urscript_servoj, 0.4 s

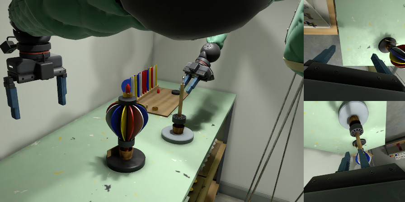R joints 95 33 -142 124 -18 -14 -88, 534 -8 201, 11 72 -69, -99 15 1, 27. L joints -4 81 -9 111 77 -82 22, 578 624 291, 0 0 -100, 0 -100 0, 110. Torso joints 930. Base. Camera 14 948 547, 55 -76 -35, -80 -60 6
servoj([1.6649, 0.5805, -2.4833, 2.1704, -0.3199, -0.2451, -1.5301]) # right
rq_move(193) # right
servoj([-0.0652, 1.4084, -0.1520, 1.9386, 1.3387, -1.4267, 0.3879]) # left
rq_move(0) # left
set_torso([0.930])
set_base([0.000, 0.000, 0.0000])

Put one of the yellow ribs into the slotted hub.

servoj([1.7540, 0.5221, -2.5374, 2.0761, -0.5569, -0.0188, -1.3447]) # right
rq_move(186) # right
servoj([-0.0627, 1.4078, -0.1524, 1.9386, 1.3388, -1.4287, 0.3879]) # left
set_base([0.000, 0.000, -0.0004])
